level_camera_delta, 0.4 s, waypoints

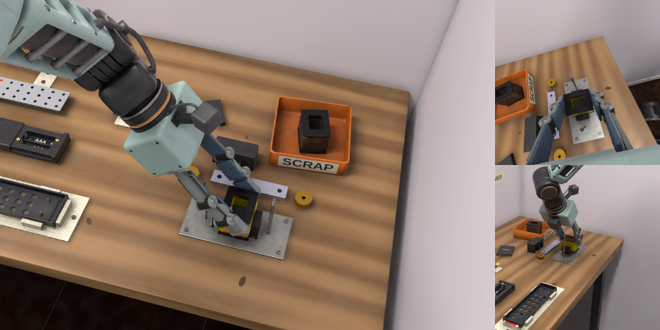R 26 668 449, 59 79 -16, -24 -1 -97, 51. Camera 727, 4 79 61, 100 -6 0

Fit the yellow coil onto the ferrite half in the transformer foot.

R500500500500500500514
